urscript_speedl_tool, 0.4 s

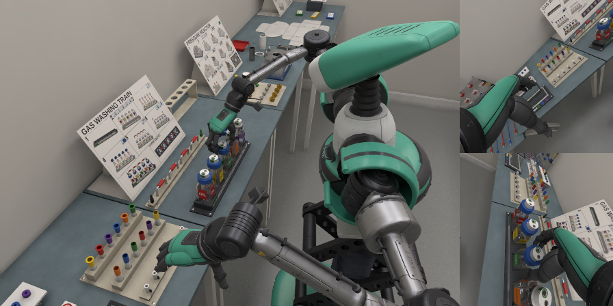R -36 778 1034, 1 100 0, -79 1 -62, 56, tips 15 11 124, 24 82 125, 6 82 125, -10 40 66, -21 39 60. L -73 609 415, 1 100 0, 86 -1 -50, 96, tips 15 12 123, 21 -106 124, 4 -106 125, -13 -107 122, -28 -104 102. Base. Camera 908, -1 62 79, 100 2 0

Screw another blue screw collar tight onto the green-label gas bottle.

speedl(in_tool([-0.004, 0.002, 0.000, 0.00, -0.02, -1.70]), a=5) # right
rq_move(108) # right
set_thumb([0.000, 0.000, 0.000]) # right
set_index([0.000, 0.000, 0.000]) # right
set_middle([0.000, 0.000, 0.000]) # right
set_ring([0.000, 0.000, 0.000]) # right
set_little([0.000, 0.000, 0.000]) # right
speedl(in_tool([0.000, 0.000, 0.000, 0.00, 0.00, 0.00]), a=5) # left
rq_move(0) # left
set_thumb([0.000, 0.000, 0.000]) # left
set_index([0.000, 0.000, 0.000]) # left
set_middle([0.000, 0.000, 0.000]) # left
set_ring([0.000, 0.000, 0.000]) # left
set_little([0.000, 0.000, 0.000]) # left
set_base([0.000, 0.000, 0.000])
